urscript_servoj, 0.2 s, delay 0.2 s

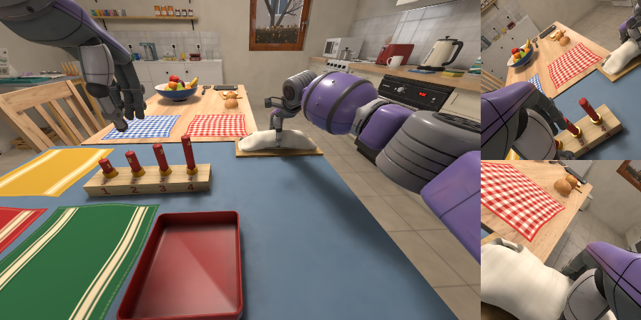R joints 131 20 -82 45 -111 62 -155, 790 -164 49, 0 0 -100, 100 3 0, 79, tips 17 -3 125, 21 95 127, 4 87 126, -13 85 121. L joints 155 50 -72 117 87 -102 65, 495 158 243, 0 0 -100, -100 -1 0, 30, tips 15 -24 124, 21 -69 125, 4 -70 125, -13 -70 122. Torso joints 200. Base. Camera 236 -4 335, 82 -4 -57, -5 -100 0
servoj([2.2781, 0.3545, -1.4279, 0.7870, -1.9349, 1.0877, -2.6972]) # right
rq_move(46) # right
set_thumb([0.017, -0.003, 0.125]) # right
set_index([0.021, 0.095, 0.127]) # right
set_middle([0.004, 0.087, 0.126]) # right
set_ring([-0.013, 0.085, 0.121]) # right
servoj([2.6978, 0.8797, -1.2544, 2.0392, 1.5133, -1.7739, 1.1408]) # left
rq_move(174) # left
set_thumb([0.015, -0.024, 0.124]) # left
set_index([0.021, -0.069, 0.125]) # left
set_middle([0.004, -0.070, 0.125]) # left
set_ring([-0.013, -0.070, 0.122]) # left
set_torso([0.200])
set_base([0.000, 0.000, 0.0000])

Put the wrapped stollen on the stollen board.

servoj([2.2645, 0.3451, -1.4315, 0.7693, -1.9404, 1.0681, -2.7008]) # right
rq_move(85) # right
set_thumb([0.016, 0.011, 0.127]) # right
set_middle([0.004, 0.074, 0.125]) # right
rq_move(173) # left
set_index([0.021, -0.070, 0.126]) # left
